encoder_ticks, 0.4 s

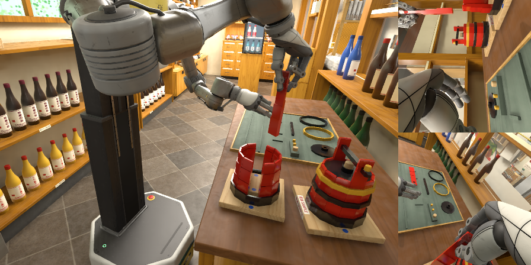R joints 62 51 -49 124 67 -74 31, 596 -79 1124, 0 -2 -100, 65 76 -2, 2, tips 17 41 135, 26 59 136, 7 60 135, -11 47 60. L joints -2 36 -42 122 -44 -48 18, 534 224 929, 73 43 -53, -64 70 -31, 42, tips 14 -21 134, 26 -80 136, 7 -80 136, -11 -44 71. Torso joints 801. Base. Camera 641 -735 1267, -36 83 -43, 91 42 4
2755,2633,1487,3458,2807,1205,2404,2,17,41,135,26,59,136,7,60,135,-11,47,60,2023,2458,1565,3432,1548,1497,2255,42,14,-21,134,26,-80,136,7,-80,136,-11,-44,71,801,0,0,2048

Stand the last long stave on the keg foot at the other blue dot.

2704,2770,1598,3345,3199,1209,1800,0,19,60,128,24,50,133,6,51,130,-12,46,60,2014,2527,1727,3476,1887,1373,2350,43,13,-21,134,26,-80,135,7,-80,136,-11,-44,71,801,0,0,2048
